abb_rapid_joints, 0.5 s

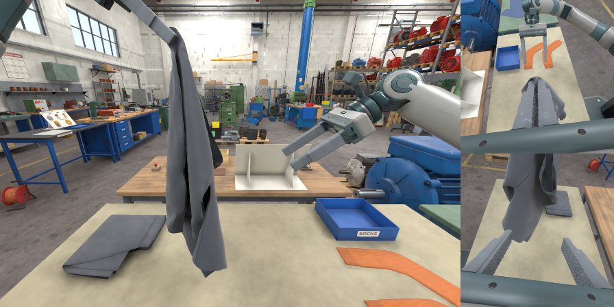R joints 104 52 -70 97 131 -75 -31, 582 -158 447, 8 78 -62, 100 -9 0, 90. L joints 128 24 -64 46 133 -108 -33, 573 122 710, -1 -74 -67, -100 1 0, 4. Torso joints 639. Base. Head 0 19. Camera 149 -1 607, 94 0 -33, 0 -100 0
T_ROB_R: MoveAbsJ [104.3,52.1,-69.9,96.5,131.4,-75.1,-31.3], vmax, fine, tool0;
T_ROB_R: g_MoveTo 90.1;
T_ROB_L: MoveAbsJ [128.2,24.1,-63.8,45.7,132.9,-108.4,-33.0], vmax, fine, tool0;
T_ROB_L: g_MoveTo 4.4;
Set_torso [639.3];
Set_base [0.0,0.0,0.0];
Set_head [-0.1,18.9];

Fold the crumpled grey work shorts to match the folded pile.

T_ROB_L: MoveAbsJ [128.2,24.2,-63.8,45.7,133.0,-108.3,-33.0], vmax, fine, tool0;
T_ROB_L: g_MoveTo 6.6;
Set_base [0.0,-0.1,0.0];
